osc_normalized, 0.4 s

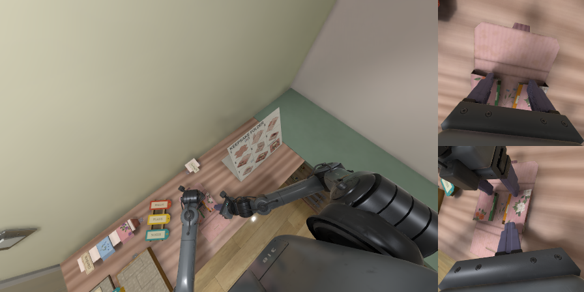R 251 -65 51, 43 44 -79, 40 -88 -27, 0. L 348 0 27, 0 0 -100, 2 -100 0, 72. Base. Camera 207 -40 923, 33 -29 -90, -65 -76 0

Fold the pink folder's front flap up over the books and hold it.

[-0.177, 0.035, -0.001, -0.037, -0.062, 0.451, 1.00, 0.000, 0.000, 0.000, 0.000, 0.000, 0.000, -0.53, 0.000, 0.000, 0.000]
